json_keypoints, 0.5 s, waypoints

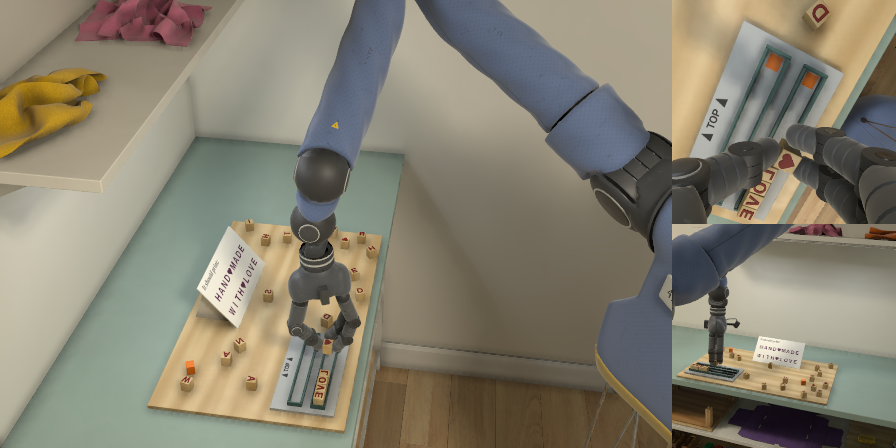R 542 -454 881, -7 4 -100, -97 21 8, 6, tips 0 -15 176, 15 11 176, -15 18 178. Base. Camera 1017 577 1920, -36 -74 -57, -90 43 1
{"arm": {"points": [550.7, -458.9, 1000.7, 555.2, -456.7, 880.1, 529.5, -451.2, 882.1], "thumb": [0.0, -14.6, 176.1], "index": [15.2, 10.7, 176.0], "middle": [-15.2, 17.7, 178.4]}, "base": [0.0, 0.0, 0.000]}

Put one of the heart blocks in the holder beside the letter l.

{"arm": {"points": [558.0, -447.4, 974.8, 559.8, -443.1, 854.5, 540.1, -439.5, 855.9], "thumb": [0.0, -8.3, 173.4], "index": [15.2, 11.0, 176.1], "middle": [-15.2, 7.4, 174.9]}}
